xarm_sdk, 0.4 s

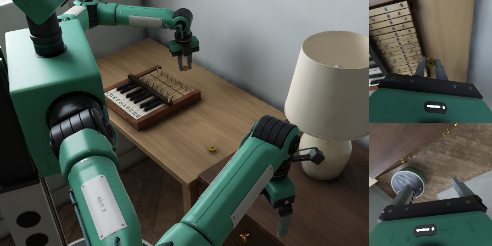R 416 -479 1058, 0 0 -100, 0 -100 0, 110. L 546 461 879, 1 5 -100, 100 -2 1, 25. Base. Camera 61 -1060 1824, 23 76 -61, 94 -33 -5
right.set_servo_cartesian([416.3, -478.6, 1058.3, -179.9, 0.2, 0.0])
right.set_gripper_position(850)
left.set_servo_cartesian([546.1, 461.3, 879.4, 179.4, -2.8, 88.7])
left.set_gripper_position(196)
base.move(0.0, 0.0, 0.0)

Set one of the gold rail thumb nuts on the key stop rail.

right.set_servo_cartesian([416.2, -478.7, 1058.4, -179.9, 0.2, 0.0])
left.set_servo_cartesian([448.3, 504.0, 878.2, 179.7, -2.8, 135.7])
left.set_gripper_position(0)
